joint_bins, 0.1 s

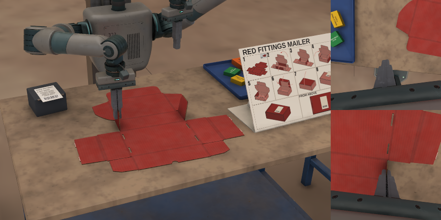R joints 112 29 -101 74 -71 96 -132, 698 -213 51, -1 0 -100, -8 -100 0, 2. L joints 136 36 -97 118 132 -92 95, 415 137 159, 0 0 -100, 26 -97 0, 0. Torso joints 464. Base. Camera 2156 -630 917, -81 33 -49, 38 93 1

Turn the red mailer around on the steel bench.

128 127 126 125 127 128 140 0 128 128 128 128 128 128 128 0 128 128 128 128
